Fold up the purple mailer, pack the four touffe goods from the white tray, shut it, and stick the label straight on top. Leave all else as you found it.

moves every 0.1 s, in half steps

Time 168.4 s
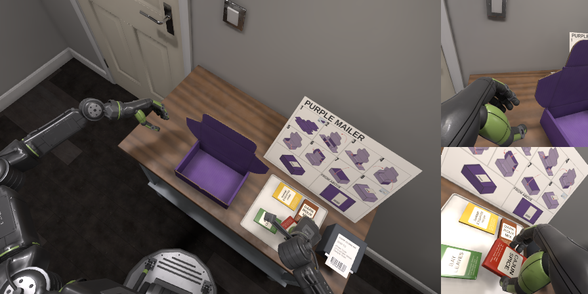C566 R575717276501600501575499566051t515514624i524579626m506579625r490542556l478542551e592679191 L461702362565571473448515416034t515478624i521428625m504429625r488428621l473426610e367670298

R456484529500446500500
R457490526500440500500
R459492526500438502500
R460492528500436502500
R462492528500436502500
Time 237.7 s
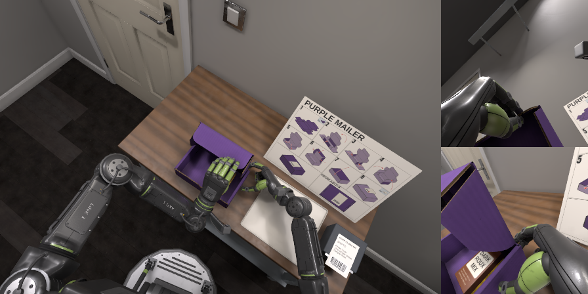C566 R539724323419557512515500599067t515506625i523589625m506587625r490540566l479539560e580704217 L525690321555502584499600498000t515463624i520449625m503449624r488450621l472450609e436678307

hold
Ri501496500
hold
L498506500t501485494i500507497m501507497
R496496499i500495500 L498514502t500495498i500502499m500502499r500501500
L500522502496502503500t500501500i500499500m500499500r500499500l500499500e492524497
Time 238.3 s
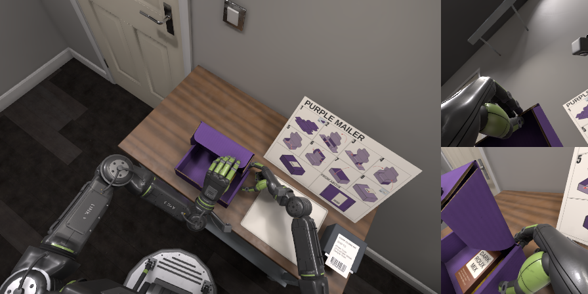C566 R539724323419557512515501599067t515506625i524589625m506587625r490540566l479539560e580703217 L526692321554502584498600498001t514464624i521448625m503447625r488449621l472450609e436679307

R501490504 L501522506494502503500t500503500i500497500m500497500r500496500l500496500e488528498
R503478510 L503520508491502505500t500500499i500500499m500500499r500499500l500498500e490522497
R504456512i500496500 L505516509489500508500t500501499i500499499m500499499r500498500l500497500e490518497
R506434511 L505514509489500508500t500508500i499488500m500492500r500489500l499488500e488512500
R505422507i500502500 Lt501512500i500484500m500489499r499487500l499486501
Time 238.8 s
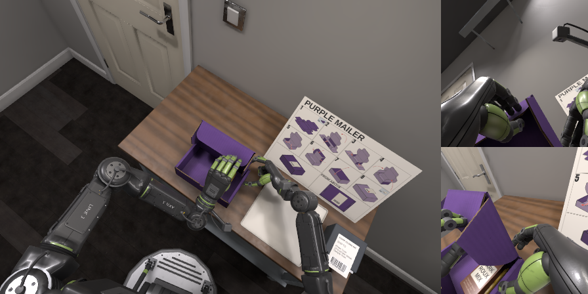C566 R540713325419557512515500599064t515506625i524584625m506587625r490540566l479539560e581700220 L527696323555511583494599491017t514470624i520438626m503437626r488442622l472442609e433684306

R501416504i500503500 L498506502496500503500t501509500i500485499m501488499r500491499
R496424499i500503500 Lt500503500i501491498m502492499r500492500l501491500
R495436495 L498500500498500500500t500499500i501499499r501495500l501494500
R495458493i500501500 L498506502496500501500t500498500i500503500m501501500
R493478491 L501514504494500503500i500505501m500504500e493516497
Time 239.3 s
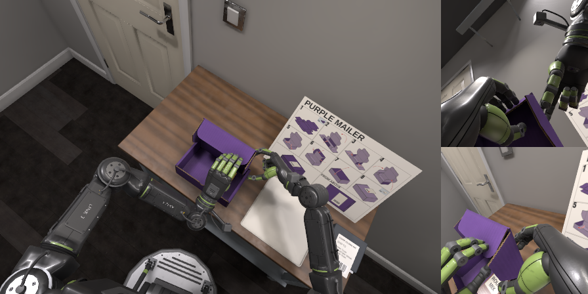C566 R540698324419557512515501599067t515506625i524589625m506587625r490540566l479539560e583693222 L527698324555514583492599489033t515475624i521428625m505427625r488430621l472429609e433685306

L505518509495500505500i500505501m499505501
L508516513494500503500m499506500r500501500
R496496499i500497501 L506512513i500504500
L504510512m500505499
Ri500496501 L503506508m500505499
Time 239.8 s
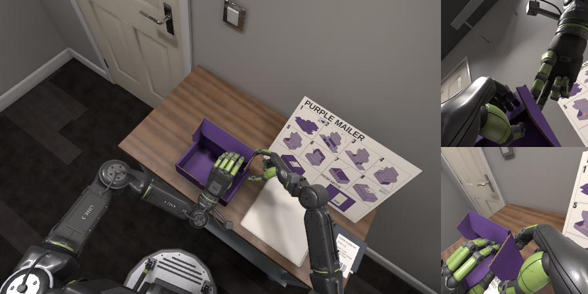C566 R540697324419557512515501599067t515506625i523589626m506587625r490540566l479539560e584693221 L529701326554517582491599486029t515475624i521431626m503432625r488431621l472429609e433688305

R496498499 L498500502t500506500i500497500m501497500r499494500l500494500
L490492489496500503500t500508500i500494499m500491500r499492500l500492500
Ri501497500 L483486478493500505500i500493499
L474474463487500510500i500494499m500492500r500497500
R498500498i501497499 L467464454480500513500i500498500m500495501e476472514
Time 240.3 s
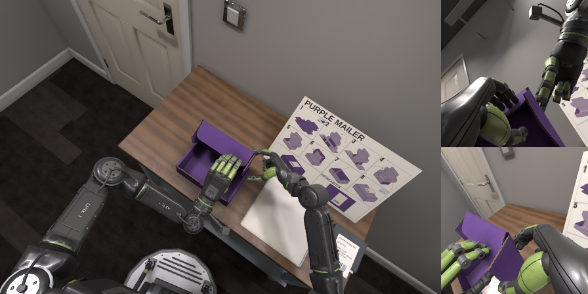C566 R540697324419557512515500599066t515506625i524586626m506587625r490540566l479539560e584693221 L525699321553526580485596478044t515483624i521424625m504424625r487423622l472421609e430686307

R498508500 L469458452468500519500m500496501e478462515
R501522504i500501500 L474454457461498524500m500499500e486462512
R503542504i499502500 L483452466458500528500m500501500e490456512
R500556502i499502500 L491450477456500529500m500502500e501452508
R498562500 L496452488454500531500e503448508
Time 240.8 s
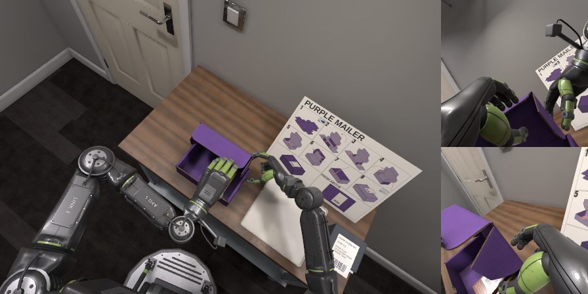C566 R540708325419557512515500599066t515506625i523587625m506587625r490540566l479539560e582697221 L520688311541566562463575445045t515483624i521424625m504423625r487423622l472421609e426675310

R498564498i500501500 L501454496452500531500
R497562496 L505456503452500529500
R495558497 L508460515452500529500
R495544495 L517466532454500531500
R495526495 L526474543456500529500
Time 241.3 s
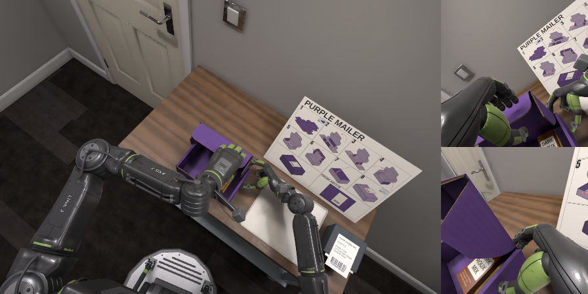C566 R540723325419557512515500599067t515506625i524588625m506587625r490540566l479539560e579704219 L523679315516595525447530421044t515483624i521424625m504423625r487423622l472421609e431663310

R495510497 L526484541463500522500
Ri500499500 L519492532474500516500
L507494517487500508500
L499496504
hold
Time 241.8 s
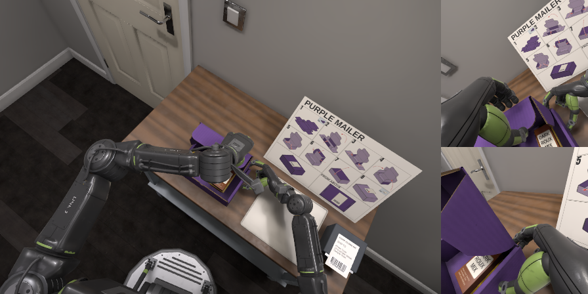C566 R540724325419557512515500599067t515506625i524588625m506587625r490540566l479539560e579704219 L527677320506599509445510417044t515483624i521424625m504423625r487423622l472421609e438658308

hold
hold
Ri500498500
R498498498 L501502506498500500500
R498498498500502500500 L509510517496502503500e508496497
L511522521495502505500
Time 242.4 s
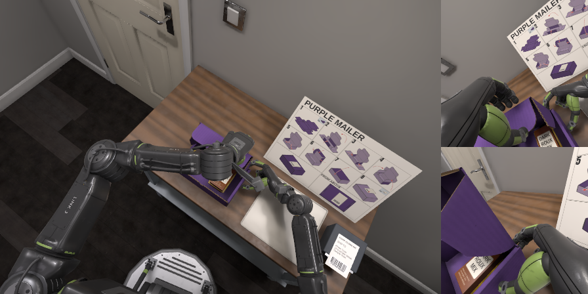C566 R540724325419557512515500599066t515506625i524587625m506587625r490540566l479539560e579704218 L527678321506600508445510417044t515483624i521424625m504423625r487423622l472421609e439658307

L509532517494502503500
L503542506496502501500
Ri500499501 L493548495
R498496498 L485548482502500500500
L477546469506500497500t500499500
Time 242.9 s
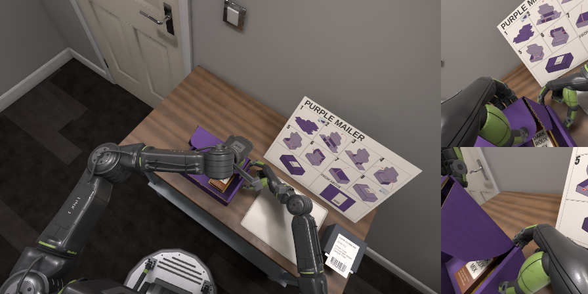C566 R540724325419557513516501599066t515506625i524587626m506587625r490540566l479539560e579704218 L528690323503600505443506418044t515483624i521424625m504423625r487423622l472421609e438665308

L470548460513500492500
R498498498i500500499 L467550454524500484500
Ri500501499 L467550456531500479500
L472550462533500477500
L477548469528500482500e473540498
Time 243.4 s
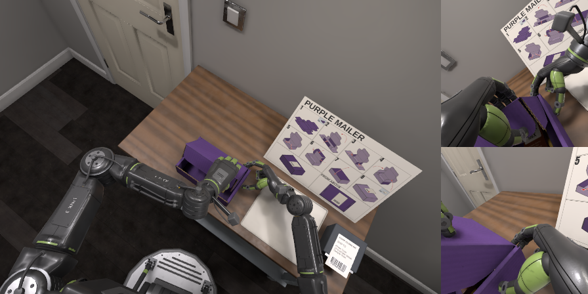C566 R540724324419557513516500599066t515506625i524587625m506587625r490540566l479539560e579704218 L521703313519594527446533422045t515483624i521423625m504423625r487423622l472421609e427677309

L482546476520500487500m500501500e481534497
L487542484e489528496
L490538489493500505500t500498500r500504500l500503500
L493526493483500511500t500493500i500502500m500502500r500505500l500505500
L495518495483500511500t500491499i500503500
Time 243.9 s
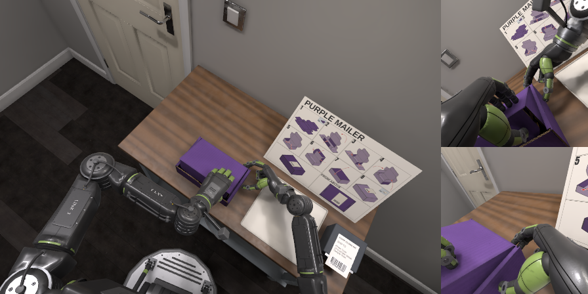C566 R540724324419557513516500599066t515506625i524587625m506587625r490540566l479539560e579704218 L518713308521593530447537424046t515484624i521424625m504423625r487426622l472424609e425683309

L495510497489500508500
hold
Lt500496500i500501500
Lt500498500
Lt500499500i500499500m500502500
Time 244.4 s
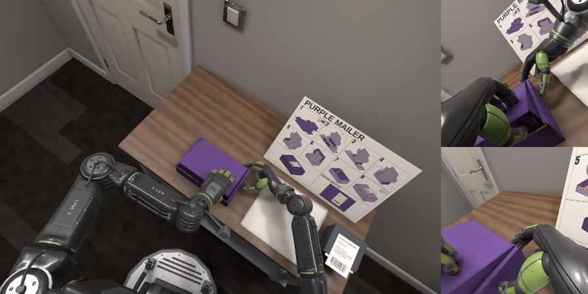C566 R540724324419557513516501599066t515506625i524587625m506587625r490540566l479539560e579704218 L518715307518595526446532422043t515481625i521425625m504422626r487428621l472426609e425683308

L496500499496500503500t500499500m500501500r500499500l500499500
L491504493491500505500t500502500i500497500m500499500r500495500l500495500
L488508490487500508500t500505500i500495500m500497500r500491500l500491500
L488514490485500510500t500507500i500495500m500497499r500491500l500491500
L491516491485500510500
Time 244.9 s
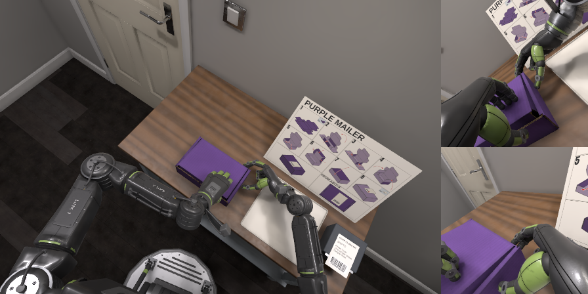C566 R540724324419557513516501599066t515506625i524587625m506587625r490540566l479539560e579704218 L516718305511598516444520420054t515487625i521419625m504417625r487419622l472417610e425683308

L495518497487500510500
L500518500489500508500
L500514502491500505500m500502500
L498508500
L498504498
Lm501501501
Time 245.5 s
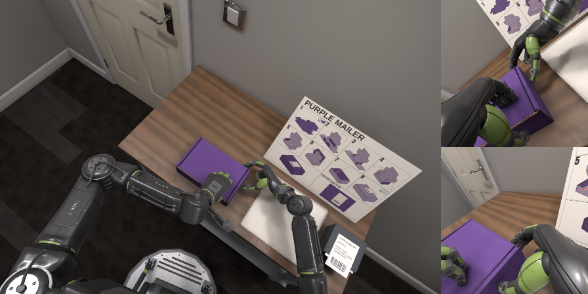C566 R540724324419557513516500599066t515506625i524587625m506587625r490540566l479539560e579704218 L516721305507599509443512419055t515489624i521419625m504418625r487418622l472416610e426684308

hold
Lm501502501
R506496497 Li500498501
R519496491 L498500498
R534494485502502498500 L498496498
R546492481501504496500 L498492498
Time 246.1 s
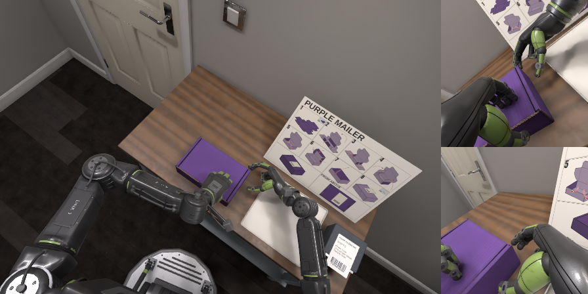C566 R546724322420558514517500599066t515506625i524587625m506587625r490540566l479539560e580704216 L516720305506599509443511419056t515489624i521417626m504419626r487418622l472416610e426684308

R546488481500512488500t500511500i500487500m500488500e524474472 L498486498i500501499e501486504
R538488484500522472500 L496478501m500499500
R524486486500528462500t500511500i500488500m500488500 L490476503
R515486490500532460500t500510500i500488500m500488500 L488474504
R511486492502534457500t500510500i500489500m500488500 L487474506500502500500t500492500i500508500m499509500r500508500l500507500
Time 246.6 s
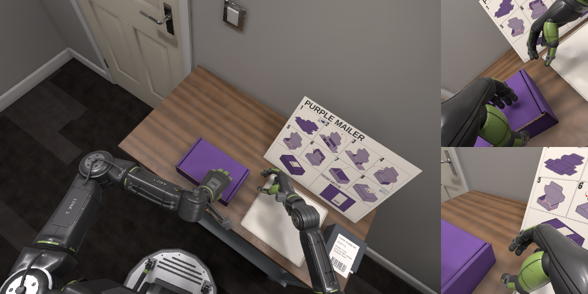C566 R555722319445578530539492592036t515520625i524570625m506571626r490540566l479539560e587694208 L514715306506599509443511419055t515489625i521418625m505418626r487418622l472416610e425681309

R513488492501536453500t500510500i500495500m500495500 L482478513500510500500t500488500i500512501m499513500r500512500l500511500
R517486493501538451500t500504500i500496500m500496500 L477484520500516500500t500488500i500512500m500513499r500512500l500511500
R517488493503540449500t500505500e489514524 L471488522498524502500t500490500i500505500m500506500r500505500l500509500
R515490494503540449500t500504499i500496500m500496499l500500499 L469492525498528502500t500497500i500505500m500503500r500504500l500504500
R516488496501540449500t500502500i500499500m500499500l500499500 L468494527500530502500t500497500i500503500l500503500
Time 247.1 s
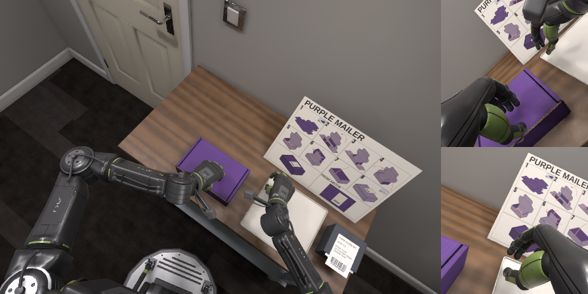C566 R562720318499591541560468573020t515529624i524564625m506564625r490540566l479539559e585696211 L508712312506600507427509432028t515475625i521431626m504432626r487431622l472430610e414678311

R516492496501538451500t500501500 L468496527498530502500t500496499i500504499m500503499
R516494496501538451500 L470494527498530502500t500498500i500501500m500501500
R514496486503534453500 L469494525500530502500
R515496461512518458500l500501500 L467494525500528502500
R516500433521498467500e523496438 L467494525498528502500
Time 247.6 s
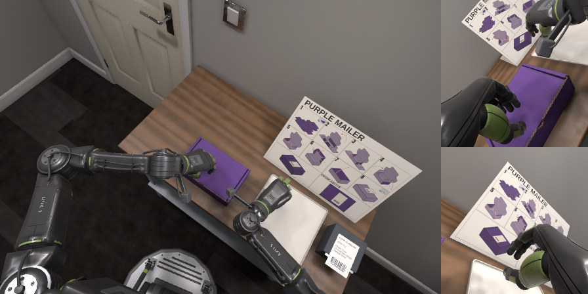C566 R568719312545579542558438553020t515529625i524564625m506564625r490540566l479539560e579703220 L499711320505600505411507455025t515473625i521433626m504433626r487432622l472431610e400676310

R520502404530480473500e546474384 L471494524498530502500
R520502388535468479500e549452351 L471494524500530502500
R519502384538464480500e539430351 L469494525500530502500
R518502386537462478500 L470494527500530502500
R516506389535462479500 L470496529500530502500
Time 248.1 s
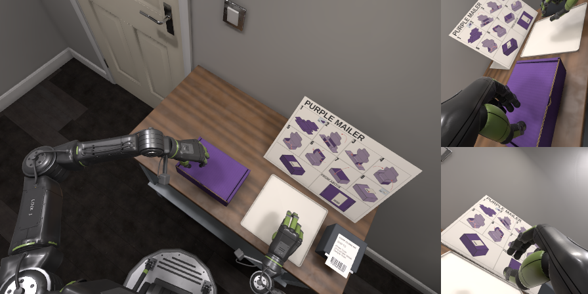C566 R573719282541548577527413540020t515529625i524564625m506564626r490540566l479539560e589688184 L492710327504600503402505483025t515473625i521433626m504433626r487432622l472431610e392675309

R518506388536462481500 L468496529499530504500
R522504390536462481500 L468494527499530504500
R527504395530468482500 L470494527500530502500
R538504412519488489500 L468496527500530502500
R550500430508508497500 L467494525500530502500e507494503
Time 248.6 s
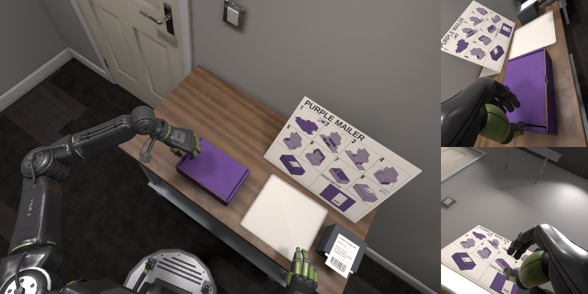C566 R581720256527523594507403522020t515529625i524564625m506564626r490540566l479539560e590672171 L483709335502600501401502511025t515473625i521433626m504433626r487432622l472431610e392675309

R560498443500524500500 L469494525500530502500e511490504
R565496448494532501500 L470494527500530502500
R565496450490534503500 L468494527500530502500
R562498453490532503500 L469494525500528502500
R547496461494526503500 L476494518500522502500
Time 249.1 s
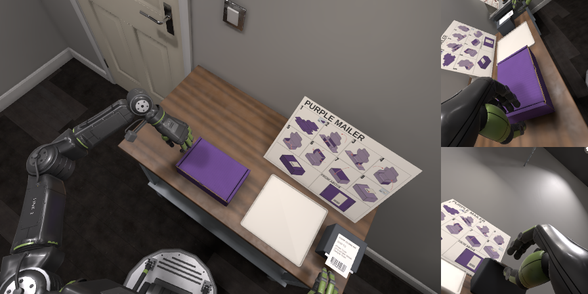C566 R599720241550530581516404525020t515529625i524564625m506564626r490540566l479539560e590663168 L476708343501600500407501538025t515473625i521433626m504433626r487432622l472431610e395673310

R532496473496518501500 L484496513500514502500
R514498488 L491498505500508502500
hold
hold
hold
R501498506
